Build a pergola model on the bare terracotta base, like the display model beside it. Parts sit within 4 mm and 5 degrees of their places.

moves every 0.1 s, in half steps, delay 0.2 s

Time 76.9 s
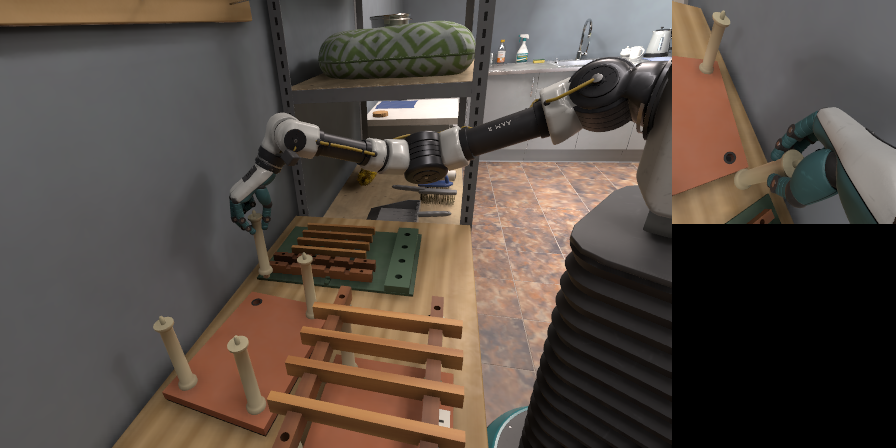C528 R447595425501600500407501463013t515529625i524557625m505558625r489543556l478542551e546567441

B497493510
hold
hold
hold
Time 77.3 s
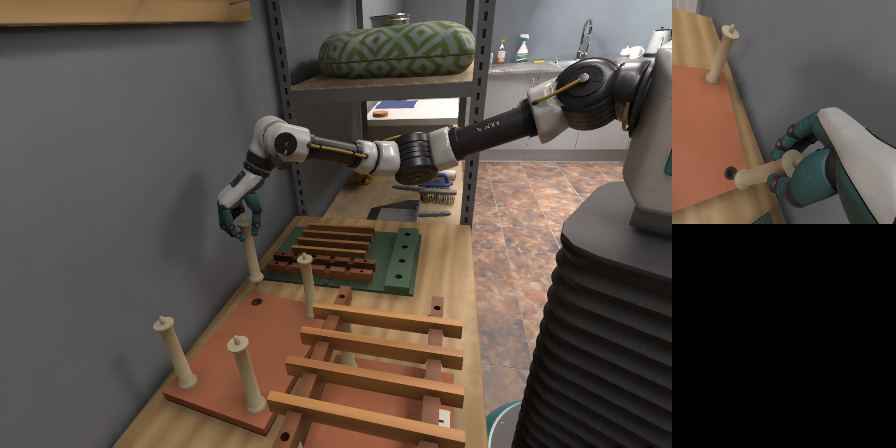C528 R443595419501600500409501458013t515529625i524557625m505558625r489543556l478542551e541567440

R500506484500496500500t498516495i499497499
R497516470500490500500
R496522458500488502500
R496518462500488502500
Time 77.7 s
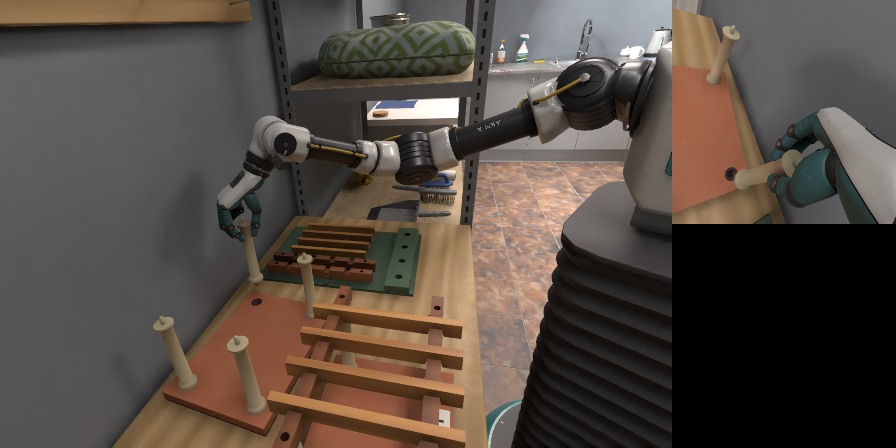C528 R443596417501600500410501457013t515529625i524557625m505558625r489543556l478542551e541568437

R499510474
R501500490
R504496500500500502500
hold
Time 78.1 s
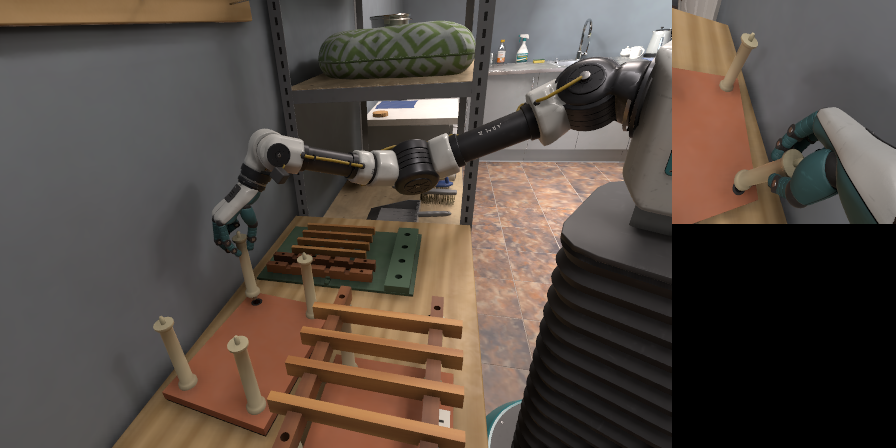C528 R442600411501600500413500451013t515529624i524557625m505558625r489543556l478542551e540570433

hold
hold
R504496502
R504498504
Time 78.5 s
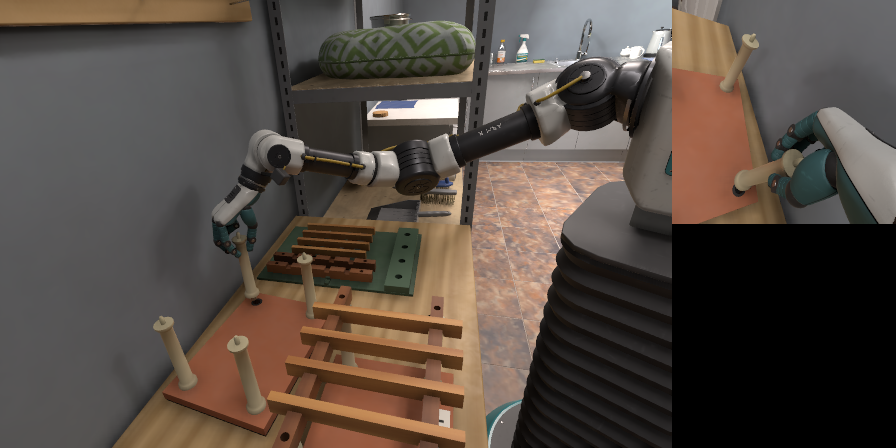C528 R442600411500600500413500451013t515529624i524557625m505558625r489543556l478542551e540570433

R505500508
R505500510
R505502508
R507502505
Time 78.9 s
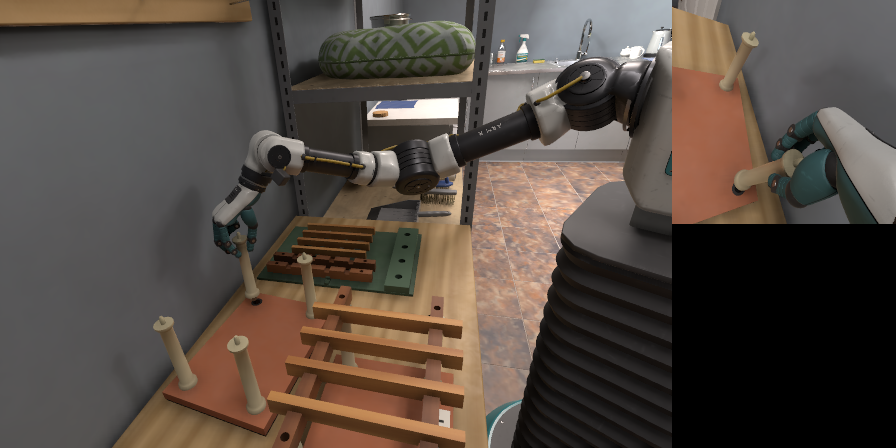C528 R442600412500600500413500451013t515529624i524557625m505558625r489543556l478542551e540570433

R507504505502500500500
R505504506
R504506504
R504508504
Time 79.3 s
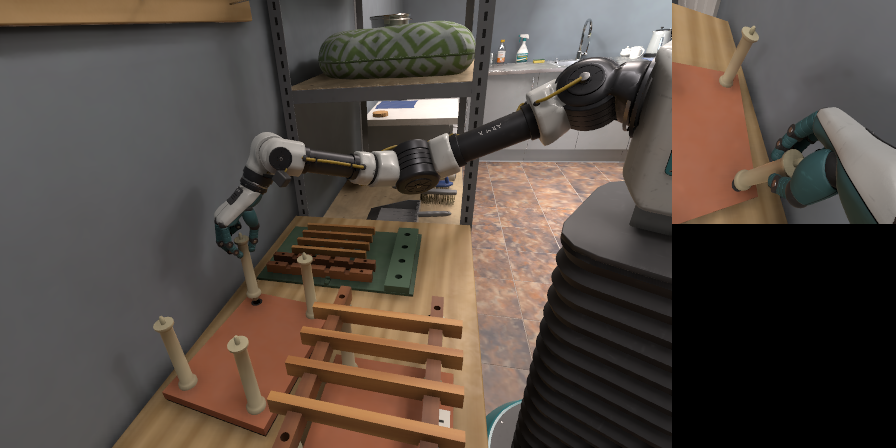C528 R442602414500600501413500451013t515529624i524557625m505558625r489543556l478542551e541570434

R504508502
R504506502
R504506500
R504506500
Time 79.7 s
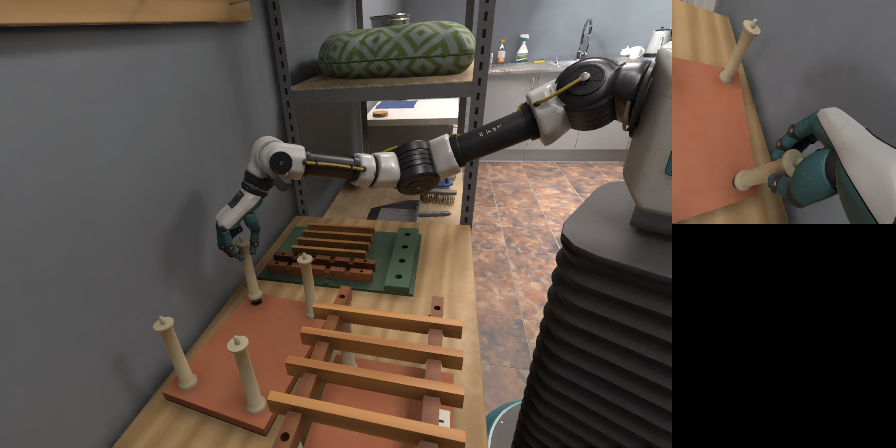C528 R442604414500600501413500451013t515529624i524557625m505558625r489543556l478542551e541571435

R504506500
R504506500
R504506500
R506506499
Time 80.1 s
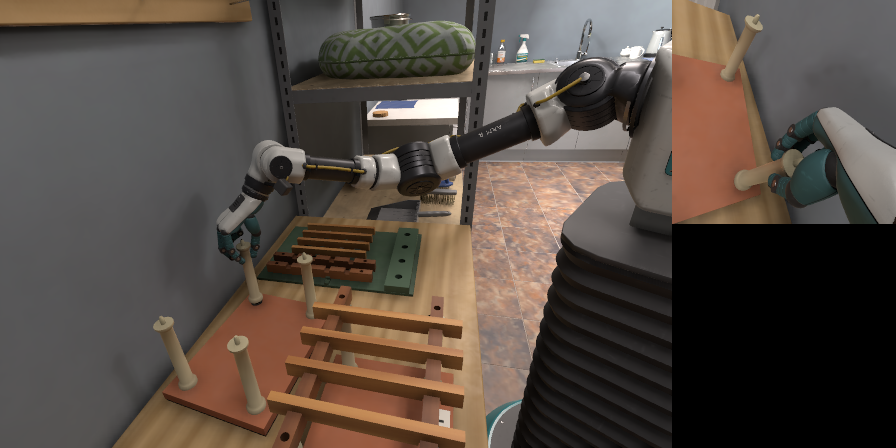C528 R442606414500600501413501451013t515529624i524557625m505558625r489543556l478542551e541571434

R506506499
R504506500
R504504500
R504500500
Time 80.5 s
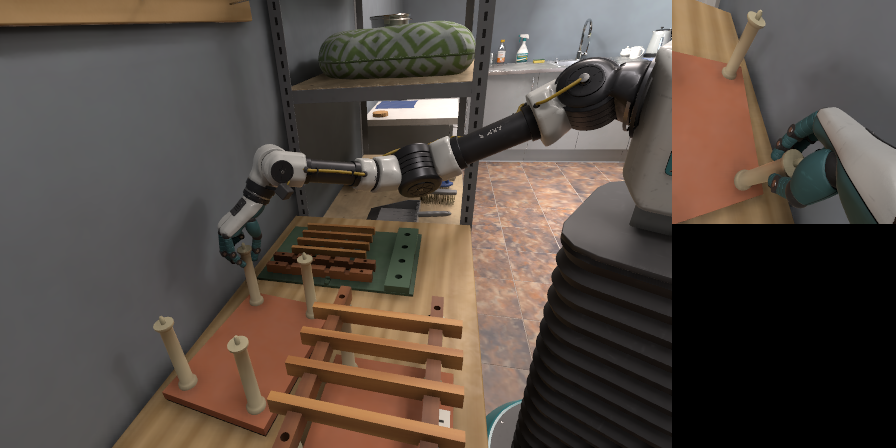C528 R442609414500600501413500451013t515529624i524557625m505558625r489543556l478542551e542572435

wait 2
Rt499508498i500498499m501494497
Rt500499500i500499500m500499500
Rt500498500i500502500m500502500
Rt500496500i500504500m499504500
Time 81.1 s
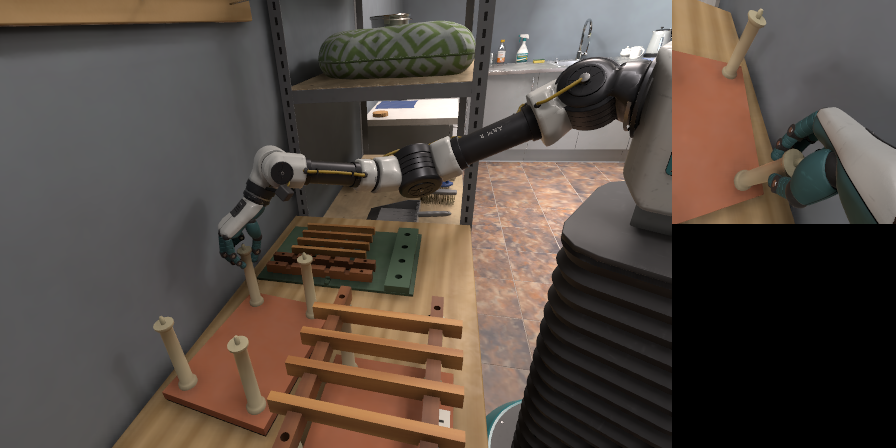C528 R442609414500600501413500451014t515529624i524557625m505559625r489543556l478542551e542572434

Rt500492500i501511500m500512500r500499502l500499501
Rt500493500i500512500m500511500r501496504l501497503
Rt500498500m501507500r500499505l500499503
Rt500502500m501501500r500499503l501499505
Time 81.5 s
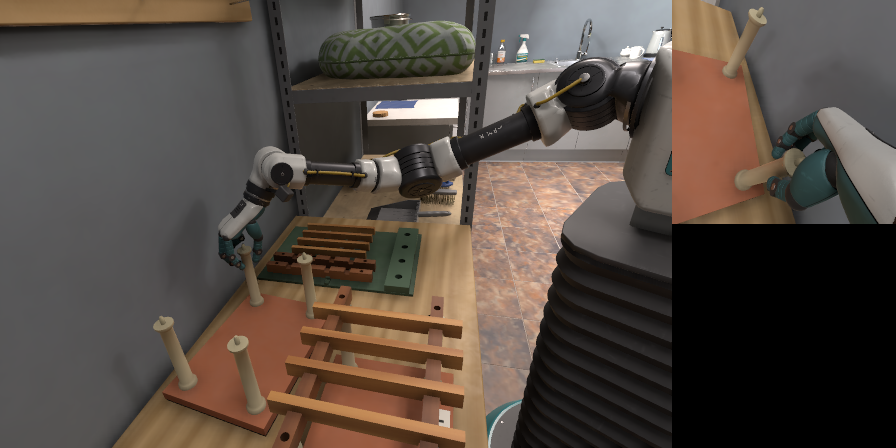C528 R442610414500600501413501451024t515524625i524562625m505564625r490543556l478542551e542572434

R504488502t500496500i500507501m501506500r500501505
R504474502l501499504
R504452500
R504430500r500500502
